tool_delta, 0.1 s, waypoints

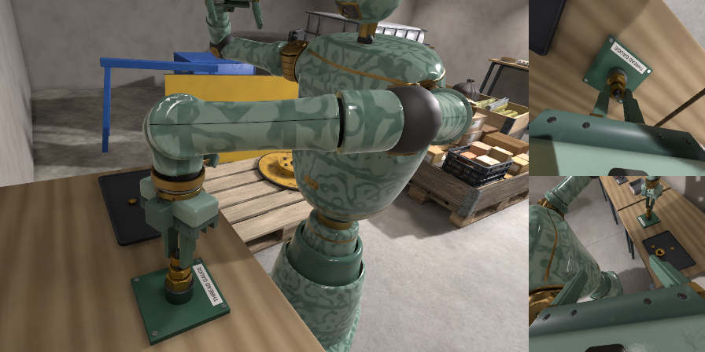R -58 88 928, 31 62 -72, -93 4 -37, 110. L -86 374 379, 0 100 -1, 82 -1 -58, 23. Camera 476, 6 50 86, 99 -13 0

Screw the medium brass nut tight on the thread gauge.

R500500500 L500500500500500497513
